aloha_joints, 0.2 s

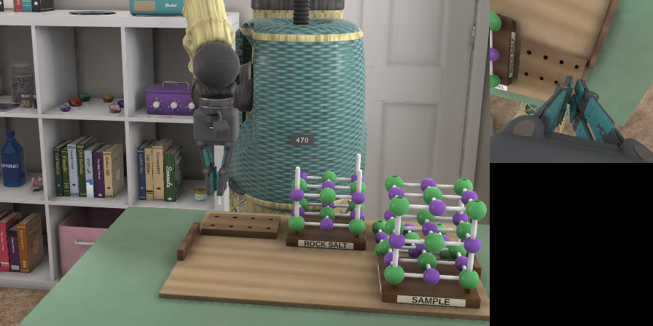R joints 160 7 8 122 -16 -39 25, 606 -193 96, 1 0 -100, -12 -99 0, 7. Torso joints 457. Camera 1872 -120 490, -96 -1 -27, -2 100 1
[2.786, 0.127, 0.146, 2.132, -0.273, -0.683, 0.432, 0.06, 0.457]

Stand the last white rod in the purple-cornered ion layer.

[2.828, 0.120, 0.196, 2.103, -0.255, -0.764, 0.462, 0.00, 0.457]
